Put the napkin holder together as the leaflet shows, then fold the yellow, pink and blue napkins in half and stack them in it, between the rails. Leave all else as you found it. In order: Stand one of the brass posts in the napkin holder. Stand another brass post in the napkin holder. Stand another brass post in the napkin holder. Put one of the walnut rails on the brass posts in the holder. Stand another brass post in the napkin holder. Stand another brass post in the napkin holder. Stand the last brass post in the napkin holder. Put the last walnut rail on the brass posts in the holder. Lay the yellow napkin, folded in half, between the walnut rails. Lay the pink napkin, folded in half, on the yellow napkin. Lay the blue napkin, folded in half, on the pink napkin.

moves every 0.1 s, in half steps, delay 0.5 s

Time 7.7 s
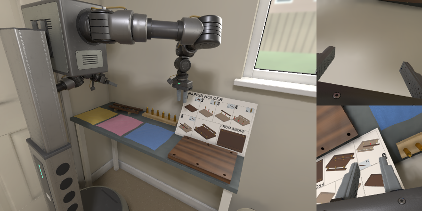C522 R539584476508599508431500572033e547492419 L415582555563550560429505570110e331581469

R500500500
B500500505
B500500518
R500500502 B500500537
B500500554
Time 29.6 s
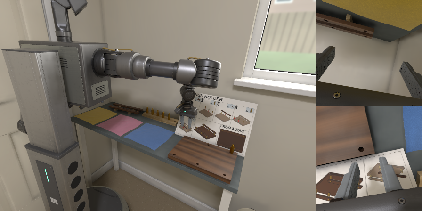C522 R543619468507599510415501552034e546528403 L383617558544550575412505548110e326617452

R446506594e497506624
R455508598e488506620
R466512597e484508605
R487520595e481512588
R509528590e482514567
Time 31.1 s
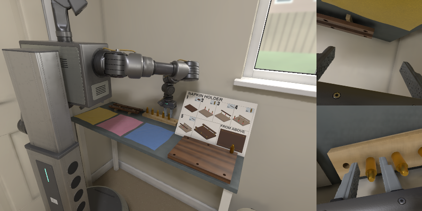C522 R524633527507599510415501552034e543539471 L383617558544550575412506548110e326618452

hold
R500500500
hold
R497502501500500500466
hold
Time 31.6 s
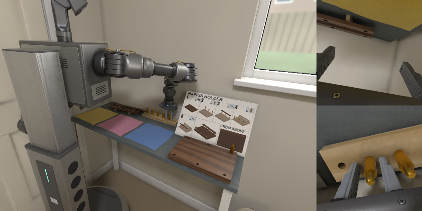C522 R526637529507599510415501552034e542541472 L383617558544550575412506548110e326618452

R496502500
hold
hold
hold
R500496500
R500490500
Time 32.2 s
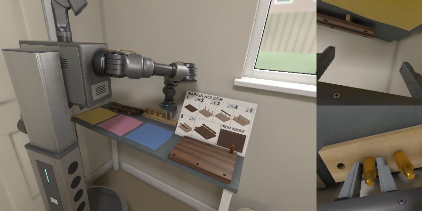C522 R525637529507599510415501552019e542541472 L383617558544550575412506548110e326618453

R500482500
R500474500
R500468500502500501500
R497464497
R491466482
R478472466
R465482446e513484471
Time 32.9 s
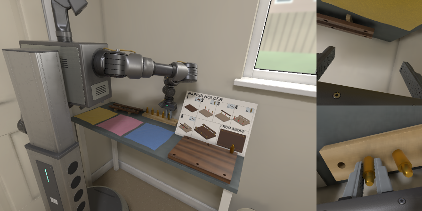C522 R525636529507599510415501552018e542540472 L383617558544550575412506548110e326618452

R456490429
R453494416499500502500
R458496414
R473498410
R492498408
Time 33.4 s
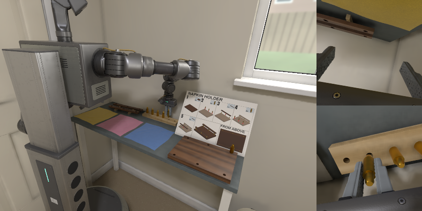C522 R523628526507599511415500552018e544536468 L383617558544550575412506548110e326618453

R514498407
R537498407
R556498413
R568500419
R575500424
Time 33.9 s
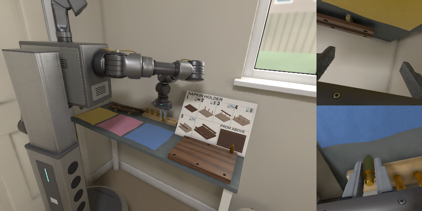C522 R513626504506599511415499552018e549536454 L383617558544550575412506548110e326618453

R579500429
R579498435
R579498439
R579498444
R578500450
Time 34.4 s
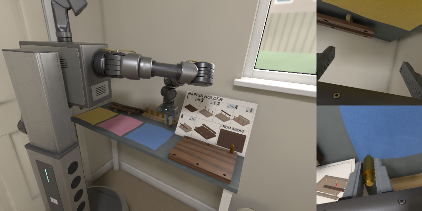C522 R523626484506599511415499552018e551534430 L383617558544550575412506548110e326618453

R582500452
R582498452
R582498452
R580498456
R580500456
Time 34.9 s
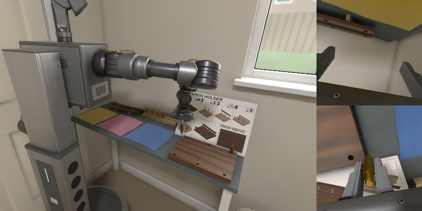C522 R543626467506599511415499552018e547530406 L383617558544550575412506548110e326618453

R579504457
R562512467
R542518482
R520520494
R506516501
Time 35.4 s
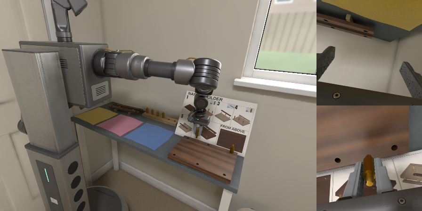C522 R563626455505599511415499552018e543527397 L383617558544550575412506548110e326618453

R499508502
hold
hold
hold
hold
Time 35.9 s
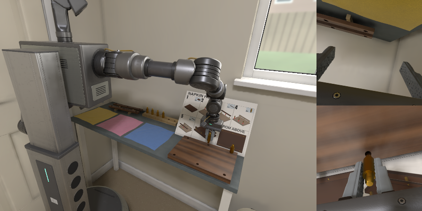C522 R577629448506599511415499552018e544528398 L383617558544550575412505548110e326618453

R499502502498500499500
R501506503
R501508503
R501510503
R500510500
R500510500
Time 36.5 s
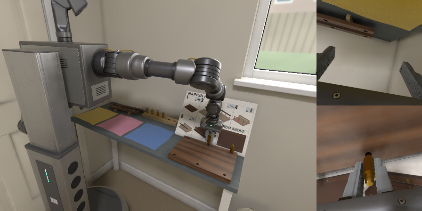C522 R577630449506599511415499552018e544528398 L383617558544550575412506548110e326618453

R500510500
R499510502
R499512502
R500516500
R500518500
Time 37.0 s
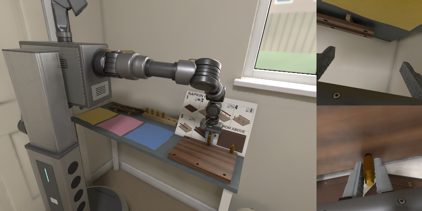C522 R578633449506599510415500552018e545529400 L383617558544550575412506548110e326618453

R500518500
R500520500
R500522500
R500520500
R502502501500500500500
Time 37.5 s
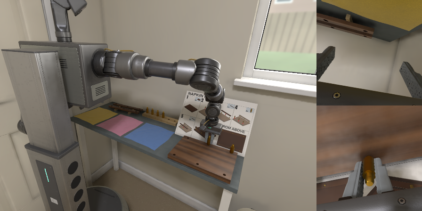C522 R578635449507599510415500552018e545529401 L383617558544550575412506548110e326618453

hold
hold
hold
hold
hold
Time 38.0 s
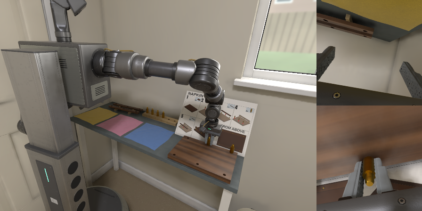C522 R578636449507599510415500552018e545530402 L383617558544550575412506548110e326618453

R502498501
R502496501
R502494501
hold
hold
hold
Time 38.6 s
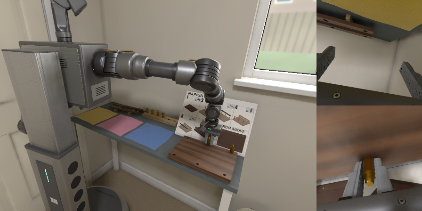C522 R578636449506599510415500552018e545529402 L383617558544550575412506548110e326618453

hold
R498498499500500500500
hold
hold
hold
R500498500500500500516
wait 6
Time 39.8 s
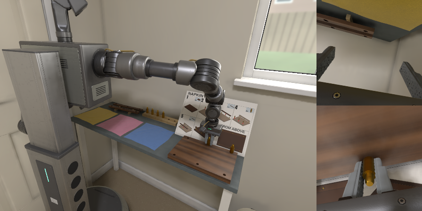C522 R578636449506599510415500552018e545529402 L383617558544550575412506548110e326618453

hold
R500488500
R500476500
R499460497
R497448497
R492438498
R481438507501500498500
